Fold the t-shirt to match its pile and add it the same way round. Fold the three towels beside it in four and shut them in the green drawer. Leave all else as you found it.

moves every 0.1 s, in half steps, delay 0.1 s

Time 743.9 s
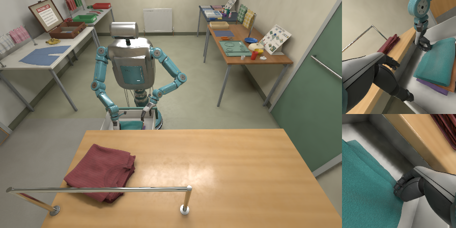C546 R384776462500597526501526403000t516546622i522558624m505557624e338703527 L445745474485597479555526579088t515505624i521401626m504402626e519701552

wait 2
R500500502498500500500
R500498502494500500500
R500496502490500500500
R500494502488500500500
R500492500486500500500
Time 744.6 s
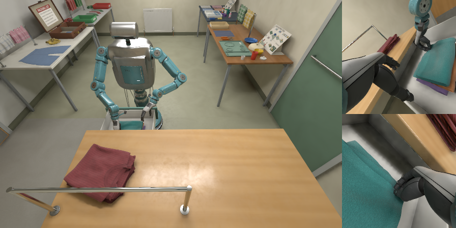C546 R384776462500598522500522402000t516546622i522558624m505557624e336704528 L445745474485597479555526579088t515505624i521401626m504402626e519701552

R500492500484500498500
R502492500484498498500
R500492500486500500500
R502490500486500500500
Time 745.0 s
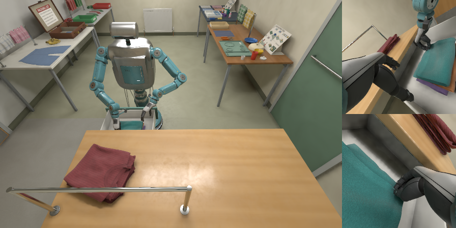C546 R384774462500599511501511401000t516546622i522558624m505557624e332706531 L445745474485597479555526579088t515505624i521401626m504402626e519701552

R502490500488500500500e486500504
R500494500490500500500
R500496498494500500500
R500498498
